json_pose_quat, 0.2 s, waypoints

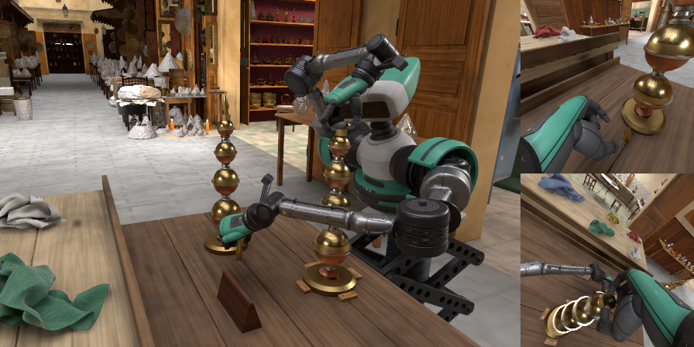R 383 117 402, 0 0 -100, 99 -15 0, 13, tips 17 27 106, 17 66 108, 7 44 63, -10 41 56, -21 41 52. L 586 -47 90, -29 -49 -82, -86 50 1, 21, tips 15 -21 125, 15 -72 125, 6 -43 74, -10 -40 66, -21 -39 60. Base. Camera 950 877 578, -41 -87 -29, -91 42 2
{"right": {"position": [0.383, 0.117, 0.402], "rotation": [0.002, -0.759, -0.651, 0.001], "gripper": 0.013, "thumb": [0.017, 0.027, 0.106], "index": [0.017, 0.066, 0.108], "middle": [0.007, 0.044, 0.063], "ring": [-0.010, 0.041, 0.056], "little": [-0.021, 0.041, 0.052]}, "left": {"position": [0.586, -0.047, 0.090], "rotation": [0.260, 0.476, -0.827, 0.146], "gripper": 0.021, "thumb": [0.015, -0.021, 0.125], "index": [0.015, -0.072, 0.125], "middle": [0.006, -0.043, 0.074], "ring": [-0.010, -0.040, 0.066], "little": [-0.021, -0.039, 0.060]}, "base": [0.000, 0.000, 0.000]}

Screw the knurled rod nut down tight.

{"right": {"rotation": [0.000, -0.793, -0.609, 0.002], "gripper": 0.000, "thumb": [0.018, 0.033, 0.104], "index": [0.018, 0.059, 0.105], "middle": [0.007, 0.045, 0.062], "ring": [-0.010, 0.042, 0.056], "little": [-0.021, 0.041, 0.051]}, "left": {"position": [0.586, -0.048, 0.090], "index": [0.015, -0.071, 0.125]}}
